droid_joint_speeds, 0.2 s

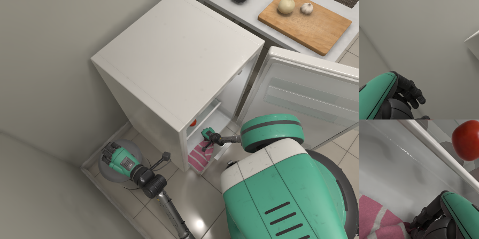R joints 19 13 10 35 -66 -17 110, 287 -465 111, -10 -3 -99, 56 -83 -3, 0, tips 14 40 123, 22 50 126, 4 50 125, -13 47 122, -28 49 109. L joints 78 -3 -48 89 8 -43 27, 691 -209 804, 55 -46 -70, -54 44 -72, 20, tips 15 -29 125, 21 -64 125, 4 -64 125, -12 -65 122, -28 -68 109. Torso joints 21. Camera 425 42 1637, 2 -40 -92, -100 5 -5

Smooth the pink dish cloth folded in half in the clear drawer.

[-0.48, 0.01, 0.12, 0.88, 1.71, -0.16, -1.50, 1.00, 0.000, 0.000, 0.000, 0.000, 0.000, 0.000, 0.000, 0.000, 0.000, 0.000, 0.000, 0.000, 0.000, 0.000, 0.000, 0.00, 0.00, 0.00, 0.00, 0.00, 0.00, 0.00, 0.79, 0.000, 0.000, 0.000, 0.000, 0.000, 0.000, 0.000, 0.000, 0.000, 0.000, 0.000, 0.000, 0.000, 0.000, 0.000, 0.000]
